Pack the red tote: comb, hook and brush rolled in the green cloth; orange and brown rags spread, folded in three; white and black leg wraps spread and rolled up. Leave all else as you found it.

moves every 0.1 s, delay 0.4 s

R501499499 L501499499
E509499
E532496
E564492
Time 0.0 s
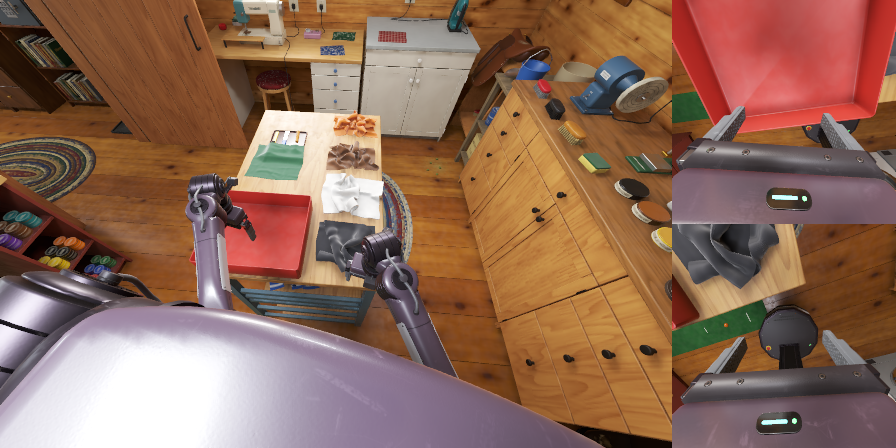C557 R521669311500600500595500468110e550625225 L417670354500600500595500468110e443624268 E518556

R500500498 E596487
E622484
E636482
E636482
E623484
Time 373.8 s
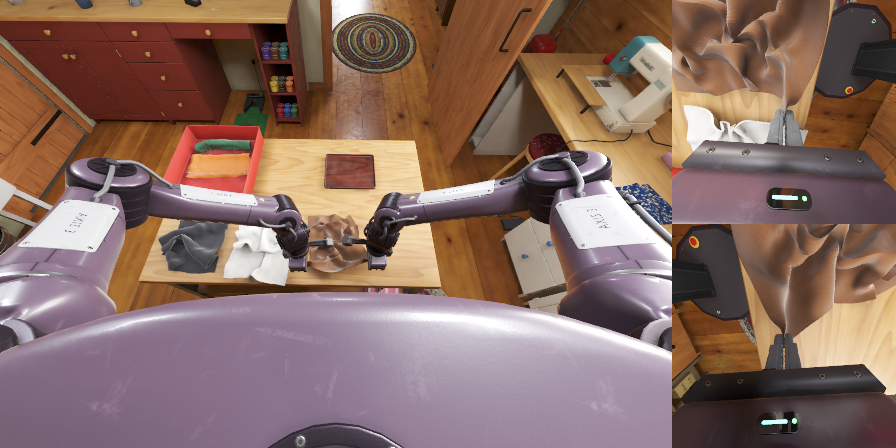C563 R527691317500600503501497600002e584576308 L471691316500600503500503400003e411578309 E500563

R501477511503500500500e510482501 L500477511503500500500
R502475513504500500500e512480500 L500474513503500500500
R503472515504500500500 L501472516504500500500
R503471516504500500500 L501471517504500501500
R503471517504500500500 L501471518504500501500
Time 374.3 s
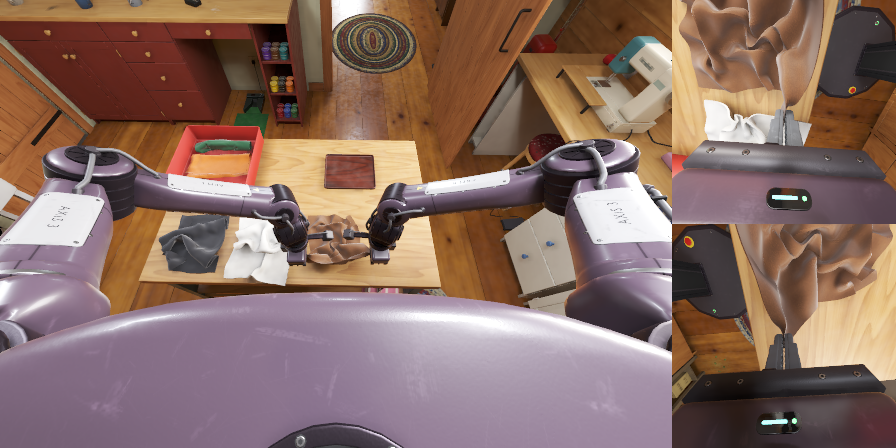C563 R527681320500600507501493600002e587569309 L471681320501600508500508400003e409572310 E500563

R502472519504500500500 L501472519504500500500
R502473521503500500500 L501473521504500500500e495479502
R501473522504500500500 L500473522504500500500e497481501
R502474523504500499500 L500474524504500500500e497483500
R502475524504500499500 L500475525504500500500
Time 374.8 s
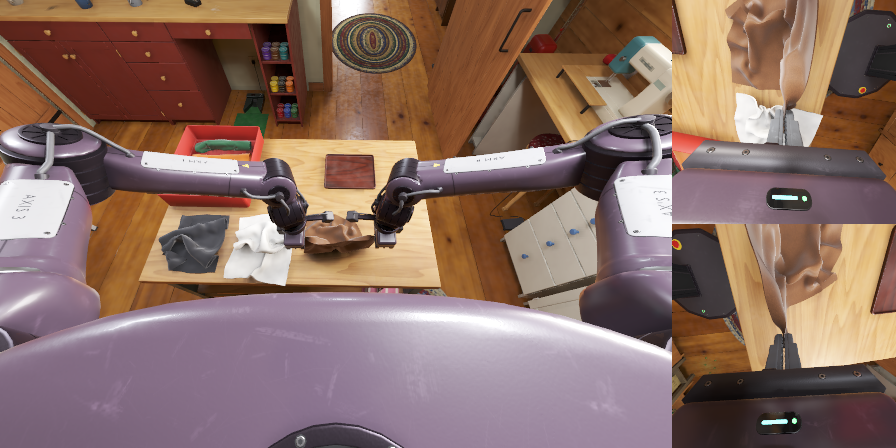C563 R529664329500599516501484599002e592560308 L472664328501599515500515401003e406563311 E500563

R502476525504500500500e506482498 L500476526504500500500
R501476527504500500500 L500476526504500500500
R501477528504500500500 L501477527504500501500
R501478528505500500500 L501478529505500501500
R502480529505500500500 L501479530505500500500
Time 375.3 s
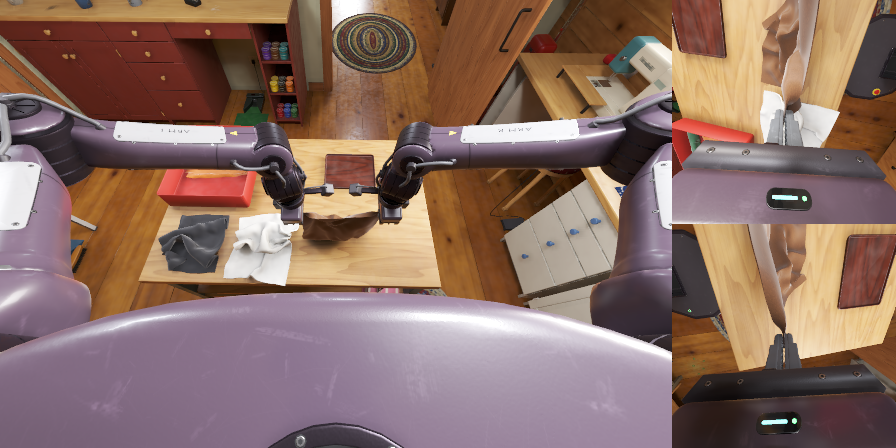C563 R530648341500597523501477597002e594551308 L472648341501597523500523403003e405554312 E500563

R501480530504500500500 L500480530504500500500
R500481530504500500500 L500481531504500500500
R500481531504500500500e498486500 L500482532504500500500
R501483532504500500500 L500483532504500500500
R501483533505500500500 L500483533505500500500e502486500
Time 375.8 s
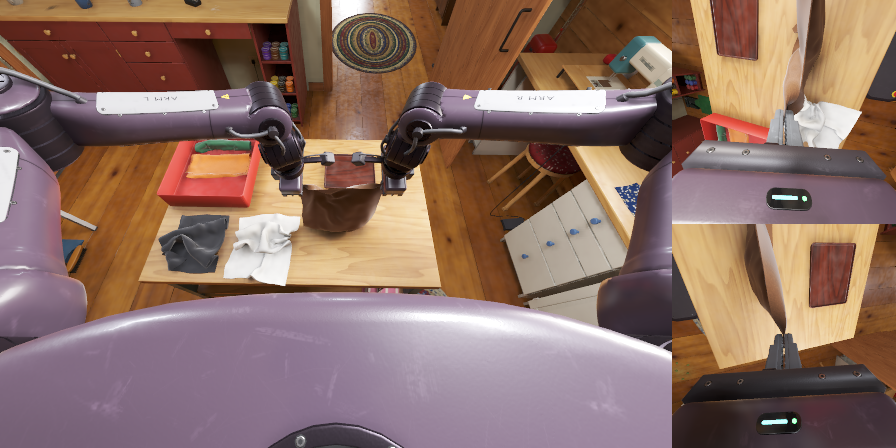C563 R531635356500595531501469595002e593545308 L472635356500595531499531405003e406549313 E500563

R500484533505500500500 L501484533505500500500
R500485534504500500500 L501485533504500500500
R501487533504500500500 L500487533504500500500
R501489531504500500500 L500489532504500500500
R500491527504500500500 L500490528504500500500
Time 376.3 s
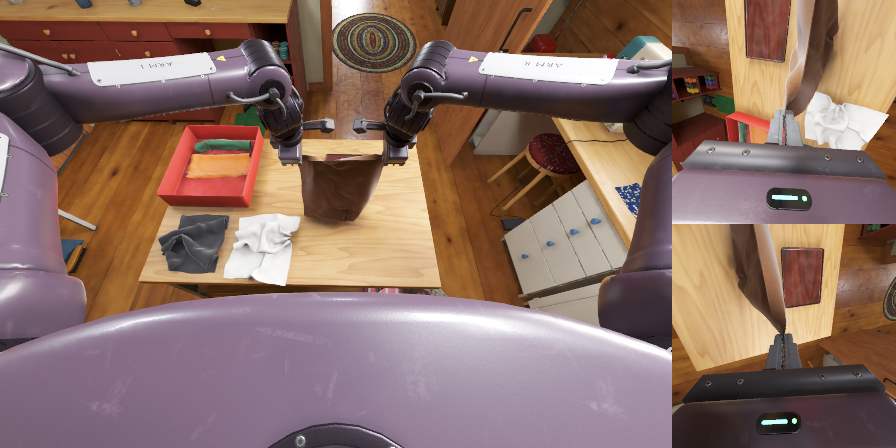C563 R532625372500592539500461592002e590541310 L472624373500592539499539408003e411543314 E500563

R499492524503500500500 L501492525503500500500
R500494521503501500500 L500494521503500500500
R500495518 L500495517
R500497514501500500500 L499497514502500500500
R499499510501500500500e502492498 L500499511
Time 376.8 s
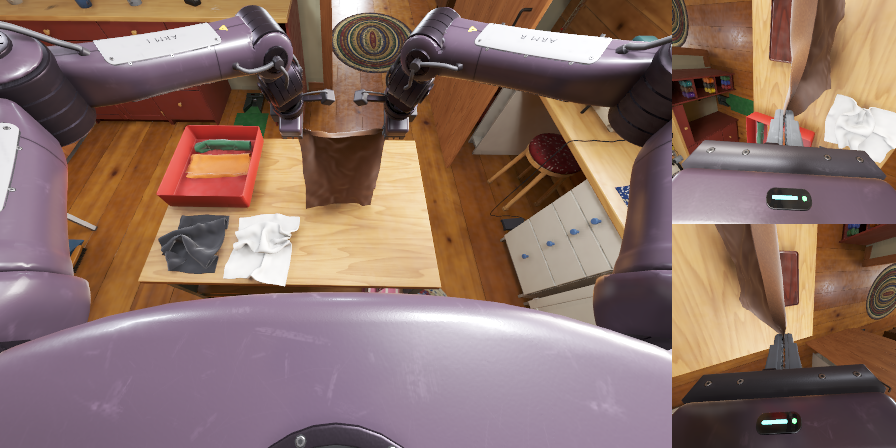C563 R532618387500589545500455589002e585540312 L473618388500589545499545411003e416542316 E500563

R499501506
R500501504
L500502502
hold
hold
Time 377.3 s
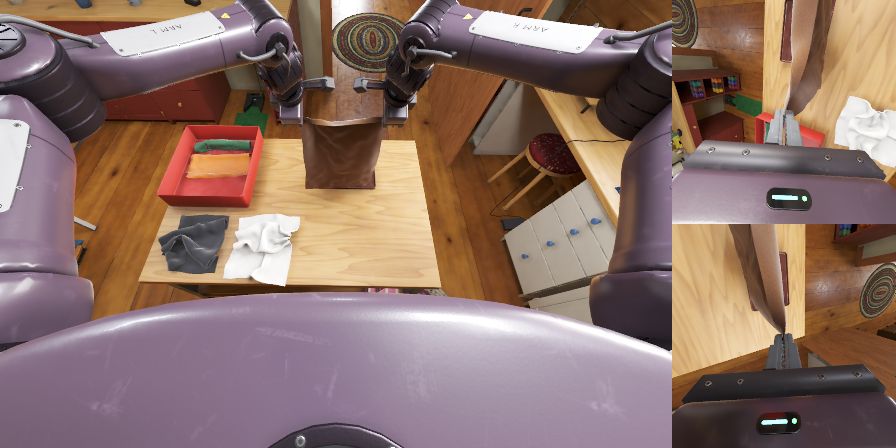C563 R532616393500588547501453588002e582538313 L473615393501588547499547412003e418542316 E500563

hold
hold
R500503503 L500503504
R500505505 L500505505
R501507507501500500500 L499507507501500500500
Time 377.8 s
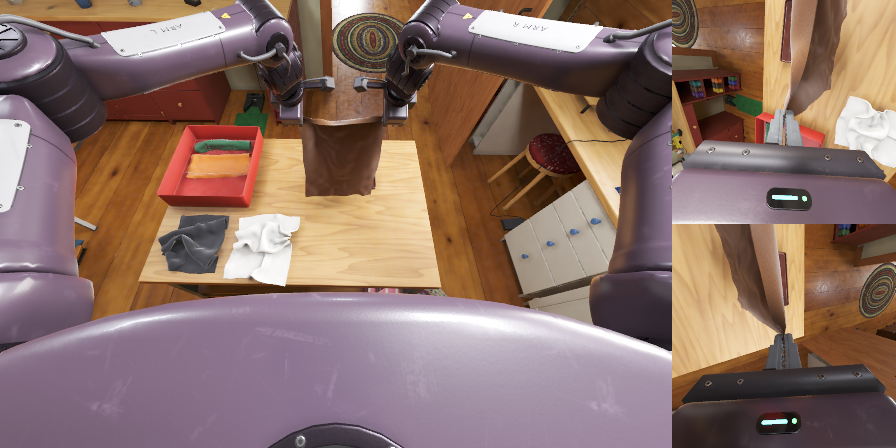C563 R532616393500588547501453588002e582538313 L473615394501588547499547412003e418542317 E500563

R501509509 L499508509
R501509510501500500500 L499509510501500499500
R500509509501500500500 L499509510
R501509509502500500500 L498509509501500500500
R501508509 L499509508
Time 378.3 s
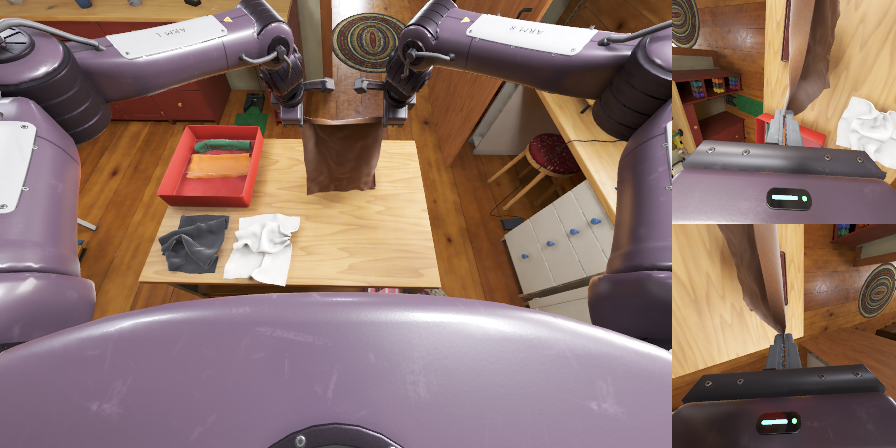C563 R533618395500588548501452588002e581540313 L472617396500588548499548412003e419543317 E500563

R501507507 L500508507501500500500
R501506506 L500506506
hold
R500503503
hold
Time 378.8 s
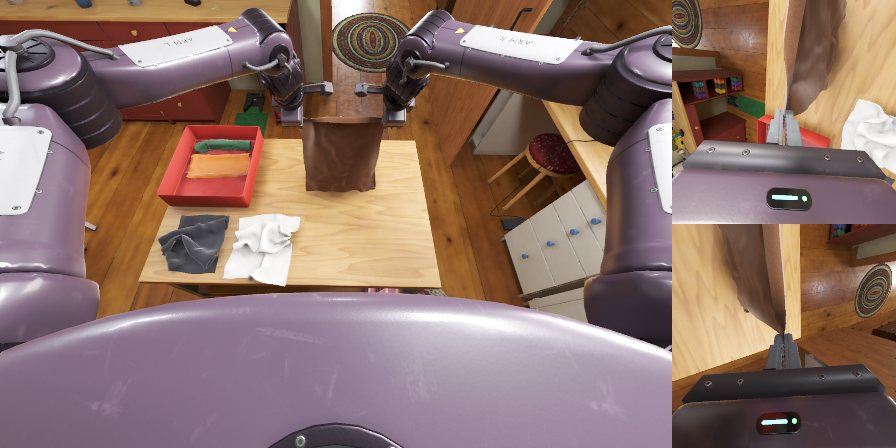C563 R533621399500587550501450587002e580542314 L472621399501587550499550413003e420545317 E500563

R500503501 L499503502
R499507496 L499507497e491494498
R500511491 L500511491
R500513488499500499500 L500513488499499500500
R500513487 L500513487
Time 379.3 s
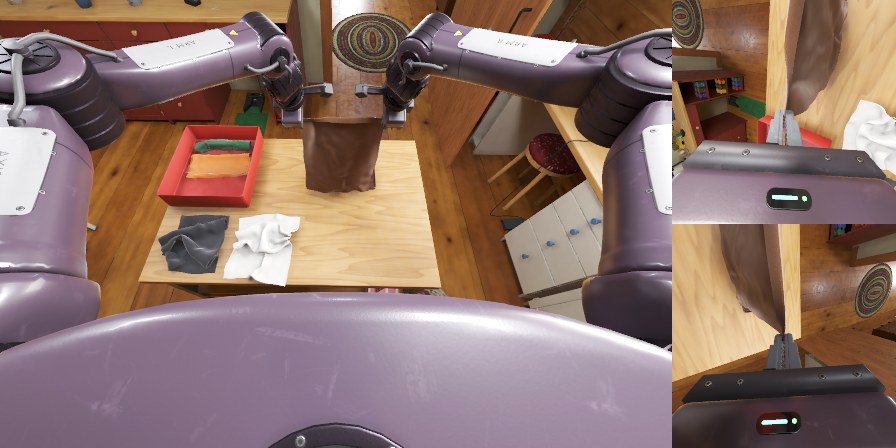C563 R534622399500587550501450587002e580543314 L472622400501587550499550413003e420546317 E500563

R500513488498500500500 L500513488498500500500
R500513489 L500514488
R499513489 L500514489
R500514487498500500500 L500514488498500500500
R500519483497500500500 L500518484497500500500
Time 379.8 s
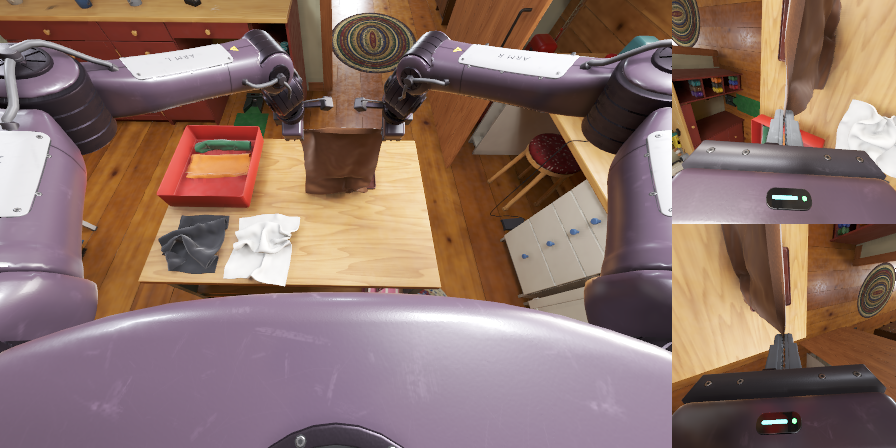C563 R534628392500588548501452588002e584545313 L472627392501587549500549413003e417547317 E500563

R500523480497500500500 L500523480496500500500
R500525479496500500500e510503496 L500526478496500500500
R500525479496500500500e509501496 L500526478496500500500
R499526478496500500500e510505496 L500525478496500500500
R499526478496500500500 L500525478496500500500
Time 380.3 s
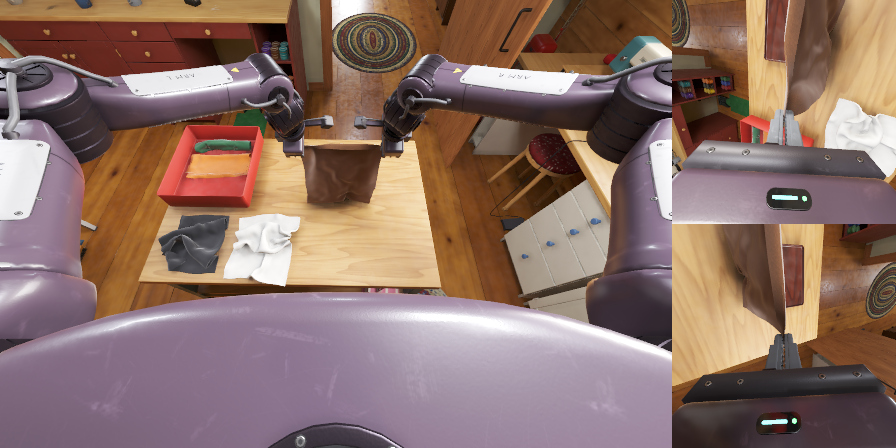C563 R534638381500590544501456590002e587548312 L472637382501590544500544410003e414550315 E500563

R500526478496500500500 L500526478496500500500
R500525478496500500500 L500525479496500500500e495504497
R500525478496500500500 L500526479496500500500e495505497
R500525478495500500500 L501525478496500500500
R500525478495500500500 L500526477496500500500
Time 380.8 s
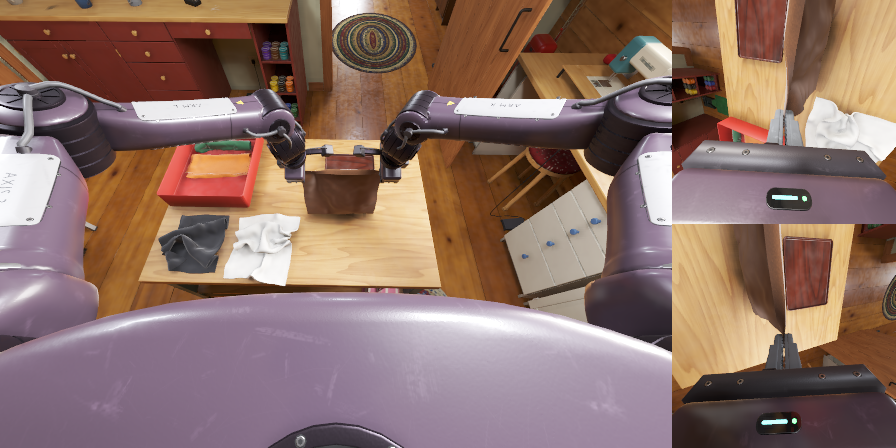C563 R533649370500592538501462592002e589553311 L472649370501592538500538408003e411556314 E500563

R500526478496500500500 L500525478496500500500
R499526478496500500500 L500525478495500500500
R500525477496500500500e504505497 L500526478495500500500
R500525478496500500500e504505497 L500526478496500500500
R499525478496500500500 L500525477496500500500
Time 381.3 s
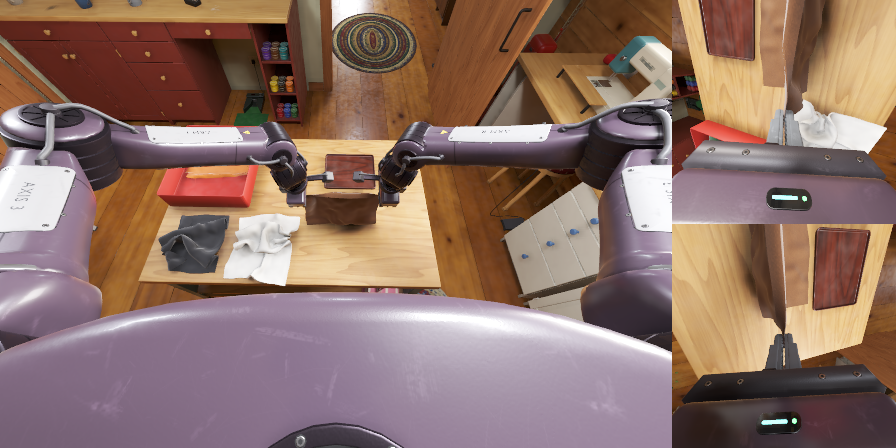C563 R533662357500595531501469595002e590559310 L472662357501595532500532405003e411562313 E500563

R500525478496500500500 L500525478496500500500
R500525478496500500500 L500525478496500500500
R500525477496500500500 L500525478496500500500
R500525478496500500500 L501525478496500500500e499509497
R500525478496500500500 L500525478496500500500e500509497
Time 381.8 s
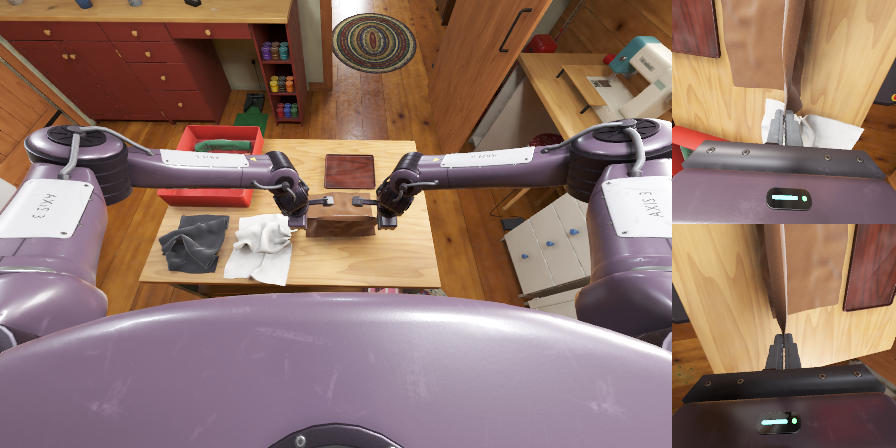C563 R533675344500597524501476597002e590565309 L472675344500597524500524403003e411569312 E500563

R500525478496500500500 L500525477496500500500e499511495
R500525477496500500500 L499525477496500500500e498512494
R500525478496500500500 L500526477496500500500e500512495
R500525478496499500500 L500525478496500500500
R500524478496499500500 L500524479496501500500
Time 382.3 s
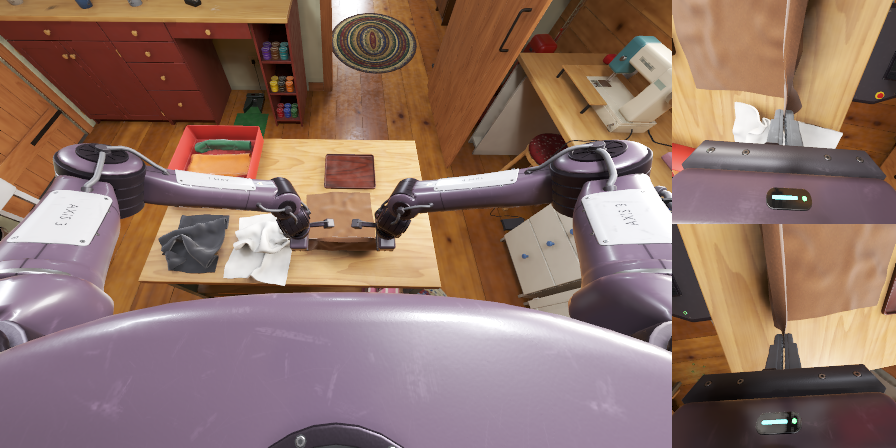C563 R533688330500599517501483599002e588572307 L472688331500599517500517401003e412576310 E500563

R500518482496500500500 L500518483496500500500
R499512488497501500500 L500512488496500500500
R499510491497500500500e500502499 L500510490497500500500
R500510491496500500500 L500510490497500500500
R500509490496500500500 L500510490497500500500
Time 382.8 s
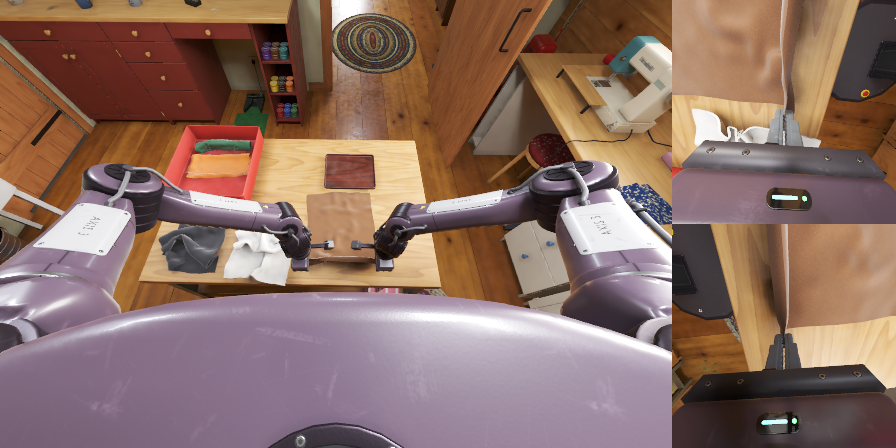C563 R533700318500600510500490600002e587579305 L471700318500600510499510400003e414583308 E500563

R500509490497500500500 L500509491497500500500
R500506494 L500506495
R500503499 L500503499
hold
hold
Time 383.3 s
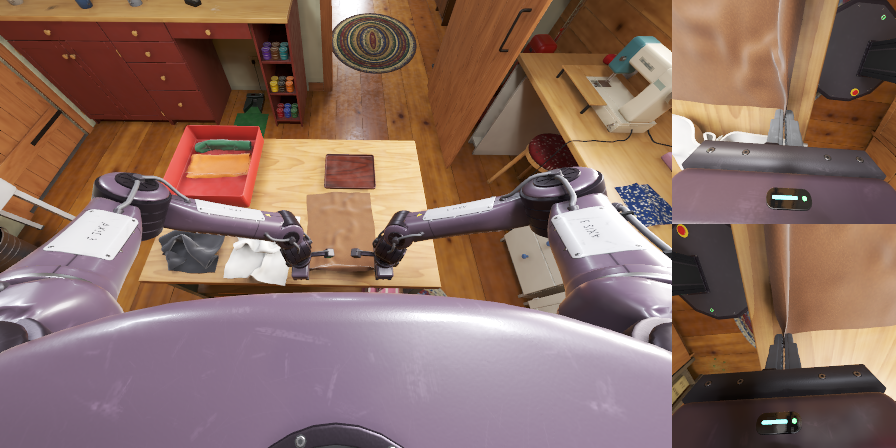C563 R533704312500600504501496600002e585582305 L471704312500600504500504400003e415586307 E500563

R500502502500500500540 L500502502499500500540
R500502502500500500540 L500502502499500500540
R500502501500500500540 L500502501500500500540
R500502501499500500540 L500502501500500500540
R500502501499500500540 L500502501500500500540
R499502501500500500533 L500502501500500500533
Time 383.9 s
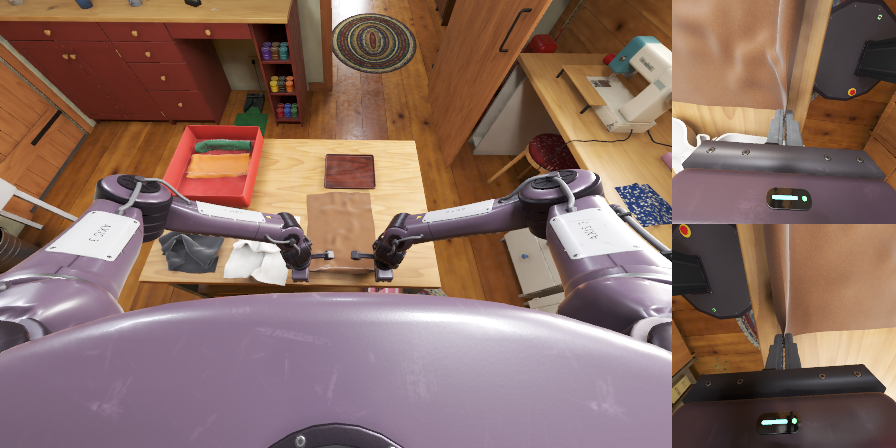C563 R533705312500600504501496600002e585582305 L471704312500600503500503400003e416586307 E500563

L500502501
R500502501
hold
hold
R500501501 L500501501
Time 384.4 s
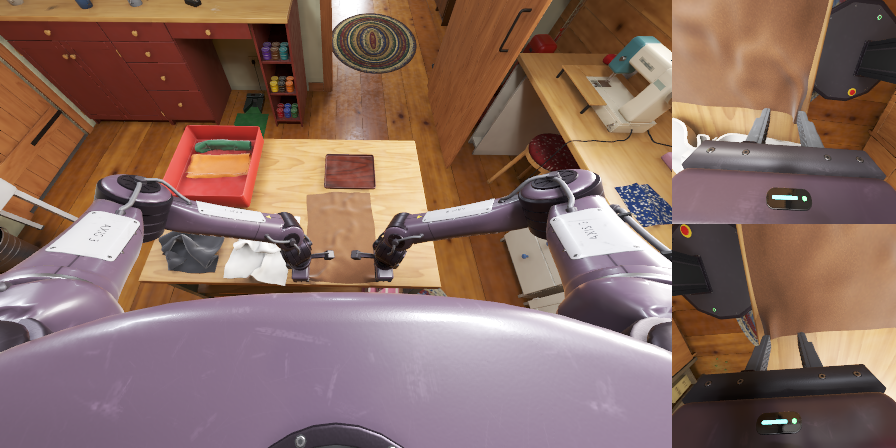C563 R533705312500600504501496600042e585582305 L471704312500600504500504400043e415586307 E500563

R499497500 L501497500
R498493499 L502493499499500500497
R498492498499500500500 L502492498
R498492497499500500496 L501492497
R497491497 L501492497499500500497
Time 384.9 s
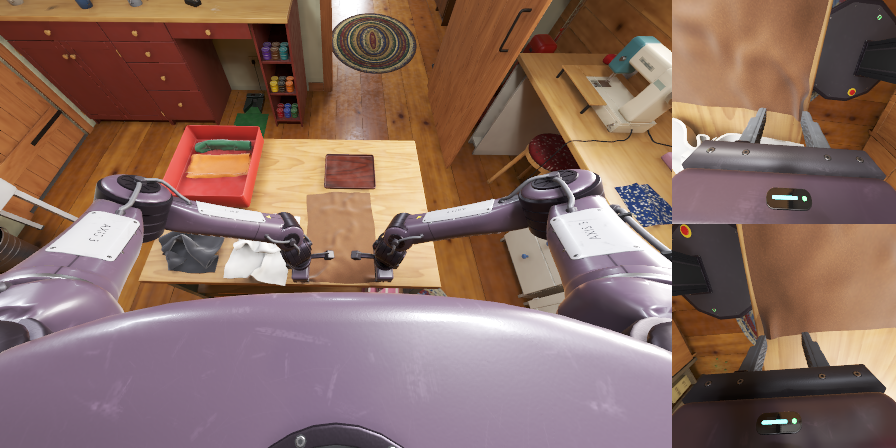C563 R533704311500600504501496600050e586582305 L471704312500600504500504400050e415586307 E500563

R498492498499500499500 L502492498
R499496499 L501496499
Le498496501
L500502501
hold
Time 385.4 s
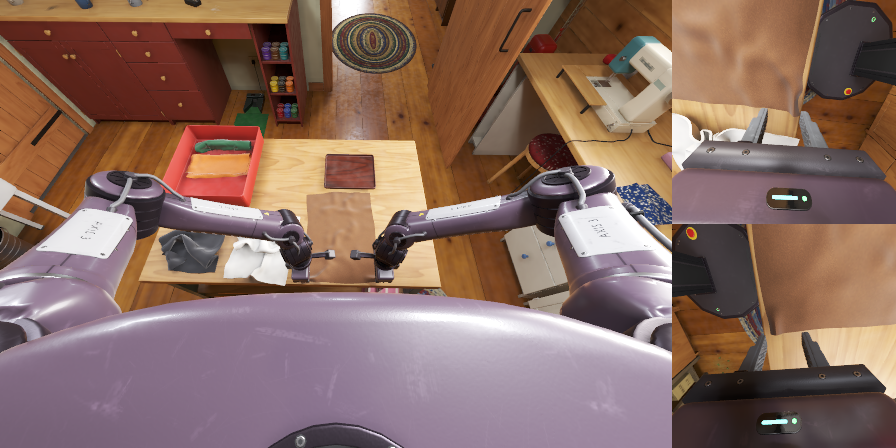C563 R532698309500600503501497600046e587579305 L472698310500600502500502400046e413583307 E500563

hold
hold
hold
Re504498500 Le495501499
Re506500500 Le494502500
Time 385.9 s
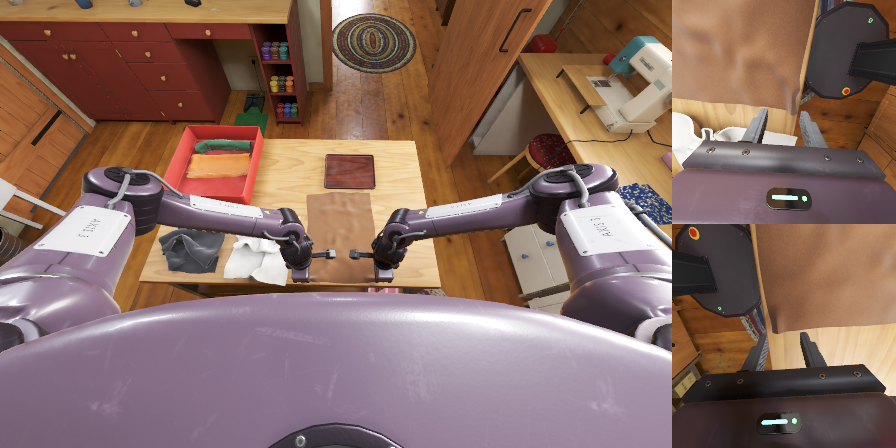C563 R532698309500600502501498600046e587579305 L473697309500600502500502400046e414583308 E500563

R499501502e508502499 L500501502e493504500
Re508504499 Le492505500
Re509504499 Le492506500
R500501501e510506499 Le492507501
Re510507499 Le491508501
Re510507499 L500501501e491509501
Re509508499 Le492509501
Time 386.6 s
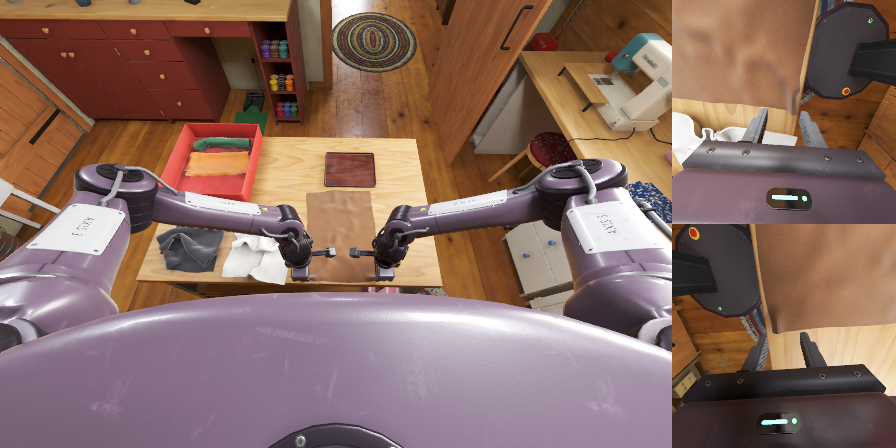C563 R532693309500600502501498600046e589577306 L473693310500600502500502400046e412581308 E500563

Re509508498 Le492510500
Re508508498 L500502501e493509500
Re508507498 Le494508501
Re507508498 Le494509501
Re507508499 Le494509501
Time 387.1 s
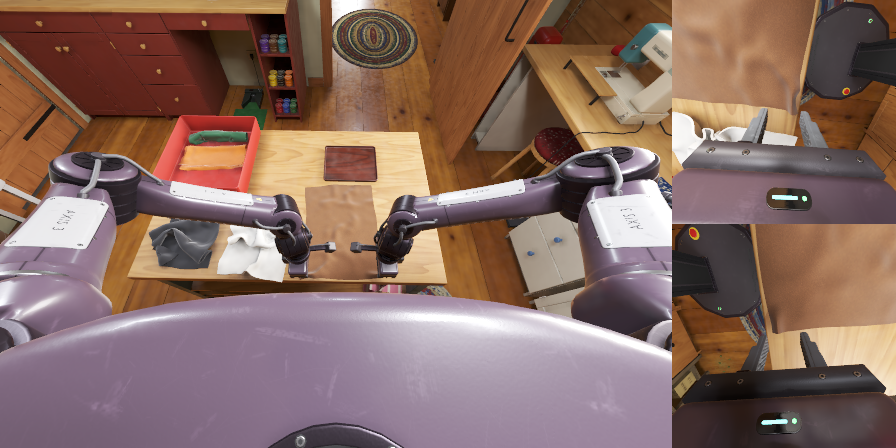C563 R532682309500600502501498600046e592571306 L473682309500600502500502400046e408575309 E500563

R500503501e507508499 Le495509501
Re506506498 Le496507500
Re505504498 L500503501e497505500
Re504503499 Le498504500
R500503501
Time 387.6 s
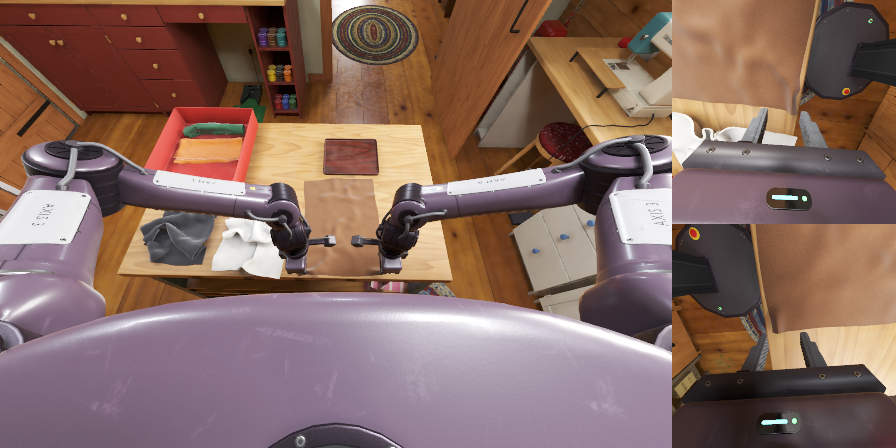C563 R532672309500600502501498600046e595565305 L473672309500600502499502400046e406570310 E500563

hold
hold
hold
hold
R498507500 L501507500
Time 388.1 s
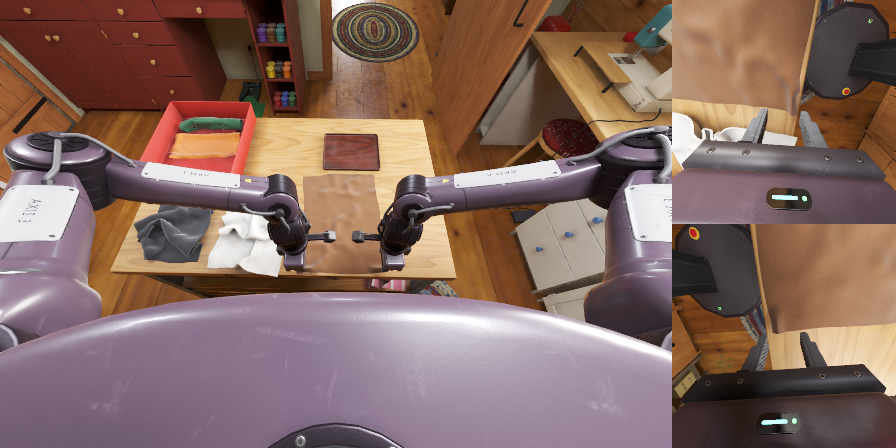C563 R532668309500600502501498600046e596563305 L473667309500600502500502400046e406567310 E500563

R496512499 L502513499
R495514499 L502515499
R495514500 L503514500500500500497
R495514499500499501500 L503514499
R496513500 L502513499
R498511500 L501512500
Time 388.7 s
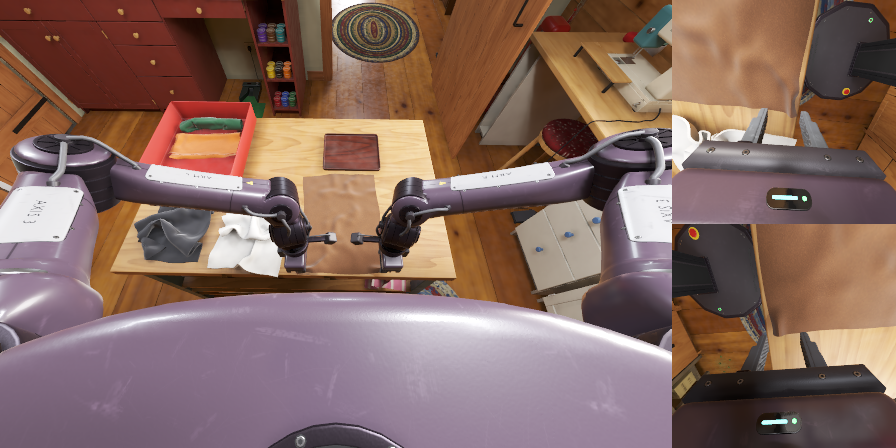C563 R531671308500600502501498600046e594565306 L473671309500600502500502400046e407570310 E500563

R499510501 L500510501
R500510502 L500509501
R500509501 L500510501
R500509500 L500510501
R500509501 L500509501
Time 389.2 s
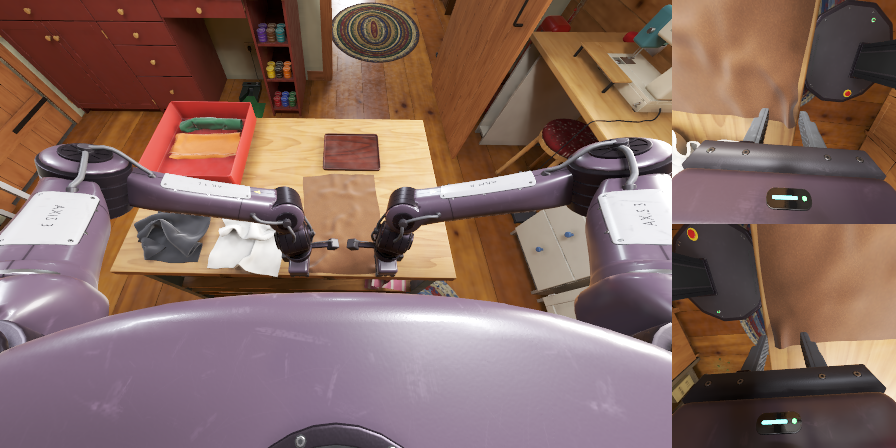C563 R529677307499600502500498600046e592569306 L474677308500600502500502400043e409573309 E500563

hold
R500503502500500500493 L500504501500500500496
L500504502
R500503503 L500503503499500500493
R500503503499500500493 L500503504
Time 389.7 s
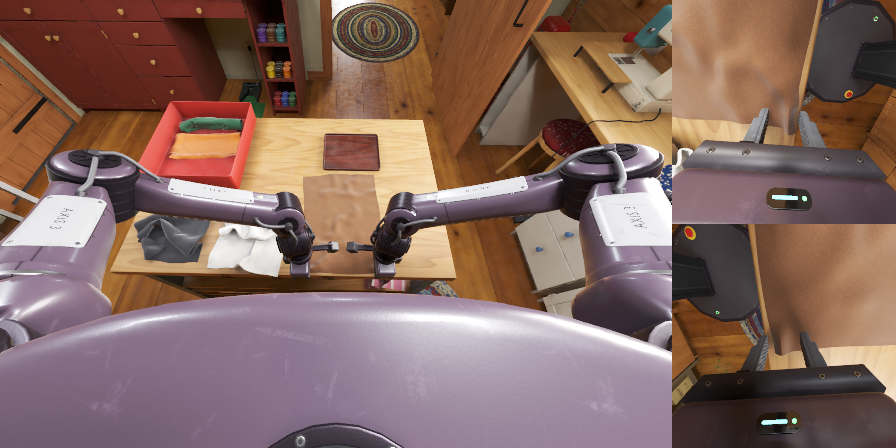C563 R529680308499600502500498600045e591571306 L474680308500600502500502400043e410575309 E500563

R500503503 L500504503499500500493
R500503503500500500493 L500504503
R500503504 L500504502500500500493
R501503503499500500495 L500504503
L499504503499500500493
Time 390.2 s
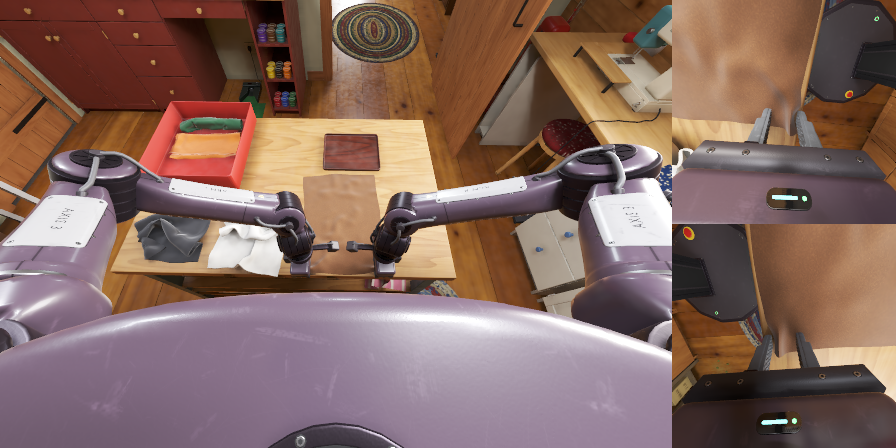C563 R529680308499600502500498600033e591571306 L474680309500600502500502400030e410575309 E500563

R500503503500500499494
R500503504 L499504503499500500494
R500503503499500500495 L499504504
R500503504 L499504505500500500495
R500503504500500500496
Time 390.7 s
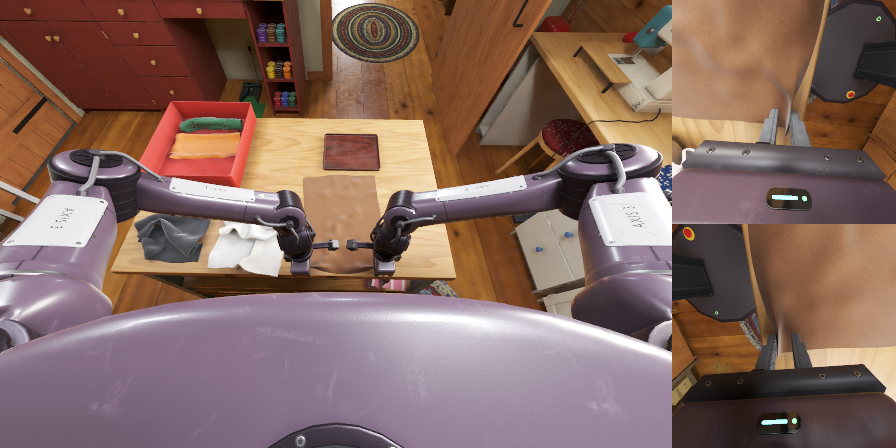C563 R529680309499600502500498600016e591571307 L475680310500600502500502400016e410575310 E500563

R500503504 L499505504500500500497
R500503504500500500497 L499504504
L499505504
hold
L499505503500500501497
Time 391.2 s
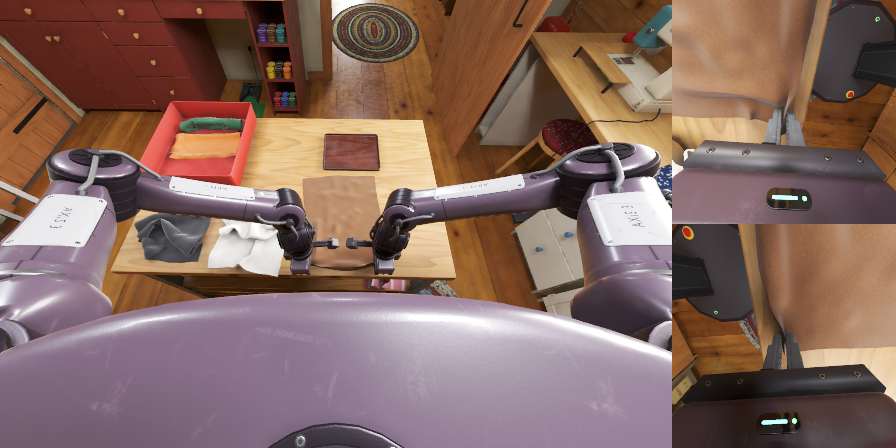C563 R529680310500600502500498600006e590571307 L475680311500600502499502400005e410575310 E500563

L499505503500499501504
R500504503500500500504 L499506502500499500504
Re502498500
L499506500499500501500
hold
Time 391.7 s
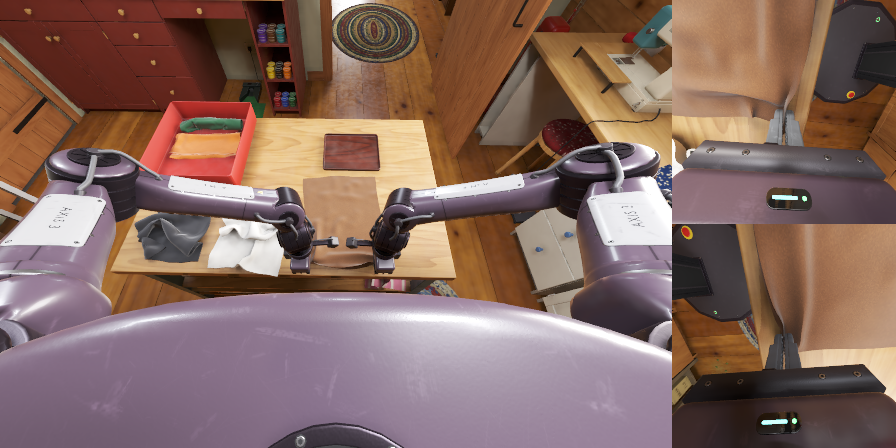C563 R529680311500600502500498600003e590571307 L475680311500600502499503400003e410575310 E500563

hold
hold
hold
R501500500 L499503500e499497501
R501495498 L499498498500500500500
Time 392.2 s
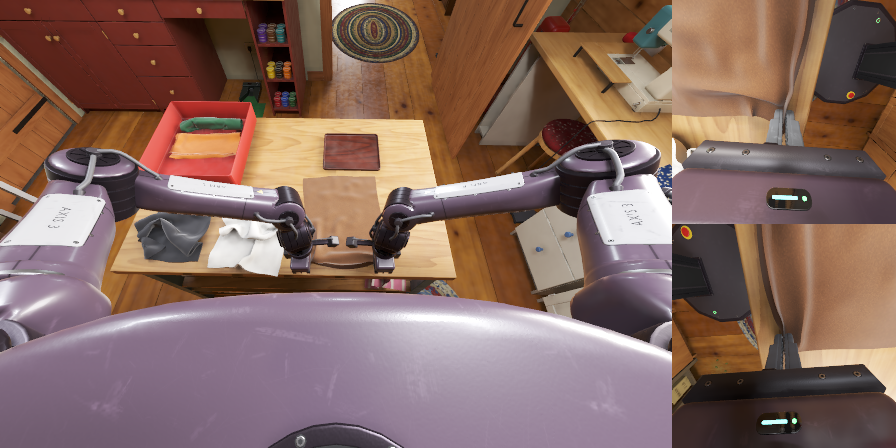C563 R529680311500600502500498600003e590570307 L475679311501600502500502400004e410574310 E500563

R500490497501500500500 L500492496501500500500
R500485496502500500500 L500486496502500501504
R500481495502500500500 L499481496502500501500
R500480496502500500500 L500480496502500500500
R500480498e505486500 L500480497502500500500
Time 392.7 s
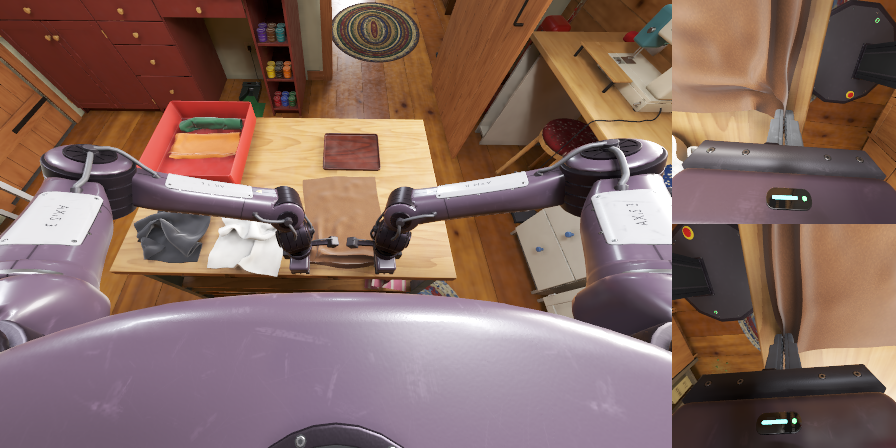C563 R529677309500600503500497600003e591568306 L474677310501600503500503400003e409573309 E500563

R500479498502500500500 L500479498
R500479498 L500479498501500500500
R500479498502500500500 L500479498502500500500
R500479499502500500500 L500479499502500500500e499486503
R500479500502500499500 L500479500502500500500e503478506
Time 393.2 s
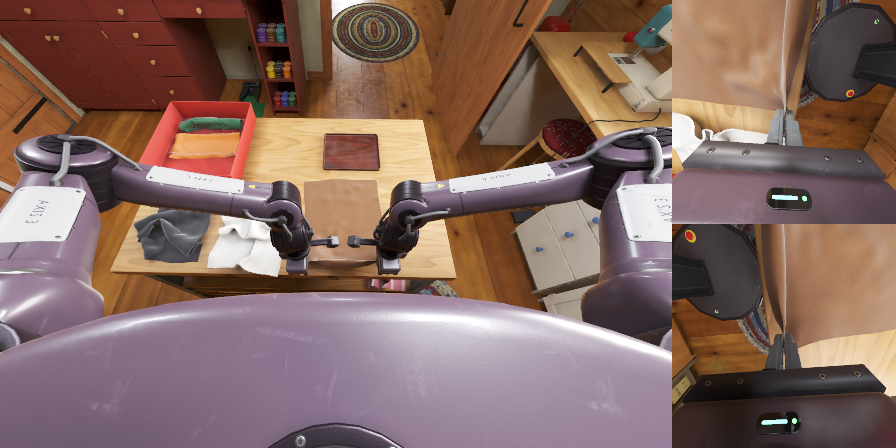C563 R529665307499600507500493600003e595562306 L474665307500600507500507400003e407568310 E500563

R500479500502501499500 L499479500502500500500e506474506
R500479500 L500479500502500500500e506473506
R500479500502500500500 L500479500502500501500e509472507
R500479501e499480502 L500479501e509470506
R500481502502500500500e496475503 L500481501501500500500e507471503
